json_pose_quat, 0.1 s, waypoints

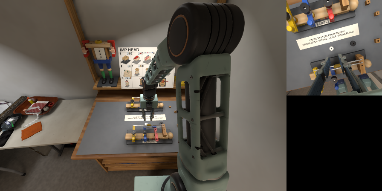R 432 92 988, -2 0 -100, 1 -100 0, 31. Base. Camera 3 133 1587, 73 -2 -68, -2 -100 0
{"arm": {"position": [0.432, 0.092, 0.988], "rotation": [0.001, 1.000, 0.007, -0.009], "gripper": 0.031}, "base": [0.000, 0.000, 0.000]}

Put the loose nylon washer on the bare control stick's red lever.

{"arm": {"position": [0.451, 0.101, 0.953], "rotation": [-0.001, 1.000, 0.002, -0.004]}}
